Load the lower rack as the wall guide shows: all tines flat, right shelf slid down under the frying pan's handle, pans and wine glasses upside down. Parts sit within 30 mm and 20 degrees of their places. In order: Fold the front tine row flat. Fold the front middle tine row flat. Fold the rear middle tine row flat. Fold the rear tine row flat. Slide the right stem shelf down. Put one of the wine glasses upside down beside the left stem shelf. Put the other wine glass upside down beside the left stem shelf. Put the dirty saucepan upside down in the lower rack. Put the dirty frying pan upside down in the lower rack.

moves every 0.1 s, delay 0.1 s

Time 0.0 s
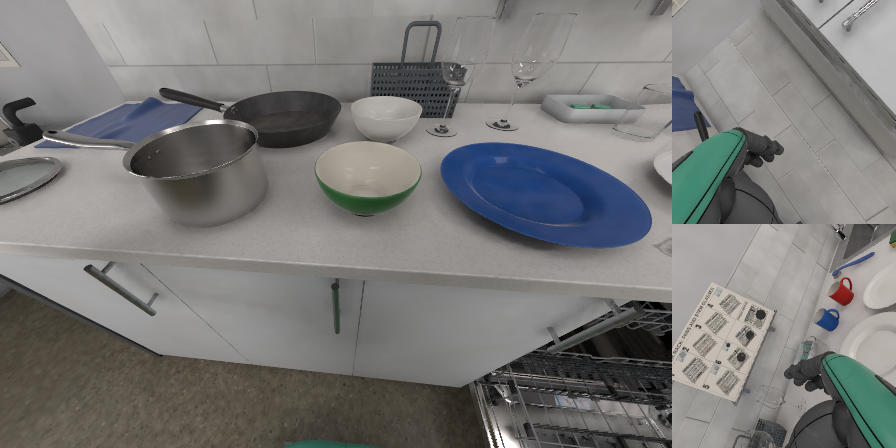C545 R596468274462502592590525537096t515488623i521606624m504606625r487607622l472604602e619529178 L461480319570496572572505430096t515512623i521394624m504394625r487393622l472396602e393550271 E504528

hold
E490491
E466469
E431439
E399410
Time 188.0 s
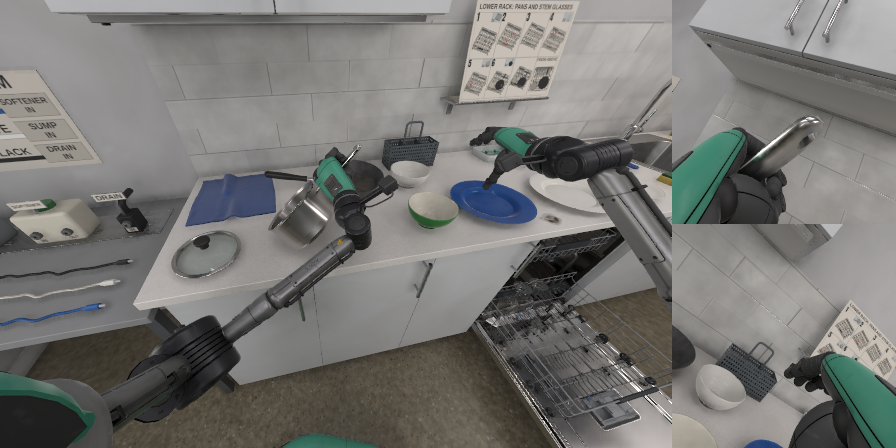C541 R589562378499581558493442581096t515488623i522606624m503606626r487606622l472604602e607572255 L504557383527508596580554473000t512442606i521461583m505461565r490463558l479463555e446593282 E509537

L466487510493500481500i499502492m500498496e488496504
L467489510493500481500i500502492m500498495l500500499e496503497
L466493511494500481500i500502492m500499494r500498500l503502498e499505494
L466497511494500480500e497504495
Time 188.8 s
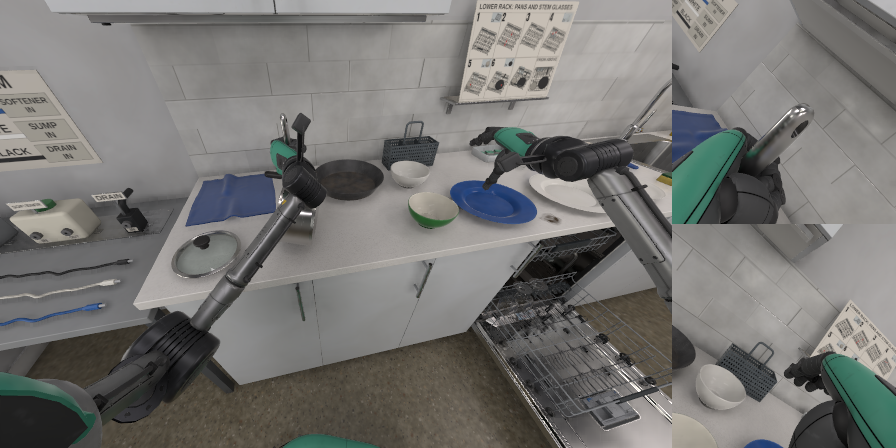C541 R589562378499581558493442581096t515488623i522606624m503606626r487606622l472604602e607572256 L476552392533509594594502467000t515436603i521459569m505458564r490462559l479463554e438592282 E509537

L465501510494501481500m500505498r500499500l499500500e492498501
L465502510494500481500t503487489m500505498r500498501l499498501e491497502
L465503510494500481500
L466505510494501482500
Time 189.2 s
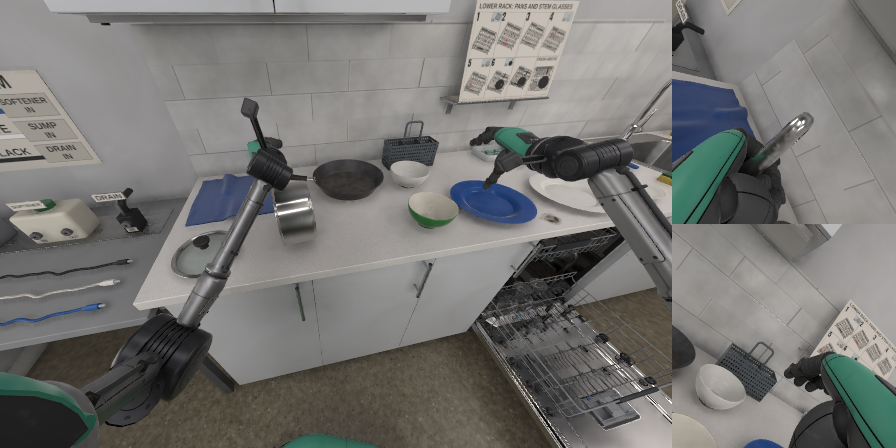C541 R589562378499581558493442581096t515488623i522606624m503606626r487606622l472604602e607572256 L462552397537507593591474466000t515436602i521458565m505459564r490463558l478463554e435592282 E509537

L467507510494501482500i500501497m500500499l501500500
L469509509494501481500i500501496
L470512509494500480500i500501495l501501500
L471514509494500480500i499501494m500503499l501501499e495497501
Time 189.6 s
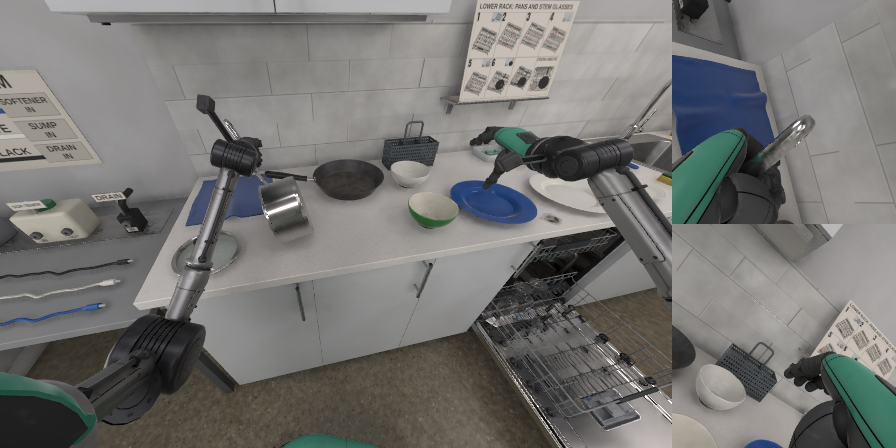C541 R589562378499581558493442581096t515488623i522606624m503606626r487606622l472604602e607572256 L448555401540505592581450468000t515436602i521458565m505458564r490462559l478462555e433591283 E509537

L472513509495500480500m501505499e494496502
L473512508495500480500m501505498
L474513507494500480500
L476509506494501480500i501500501m500501500l499500499
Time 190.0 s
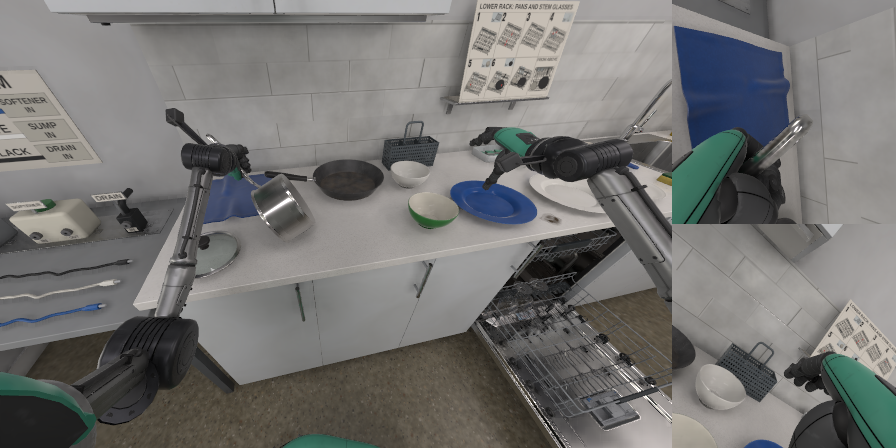C541 R589562378499581558493442581096t515488623i522606624m503606626r487606622l472604602e607572255 L437561405541501591564429472000t515436602i520458563m506459564r490462559l479463555e431590283 E509537

L479499502493501481500i501500502l499499499
L482486498493500481500i501500503l498499499
L487467493493500481500l499500499
L491457490493500482500i500501501m500504499l500501499e497480519
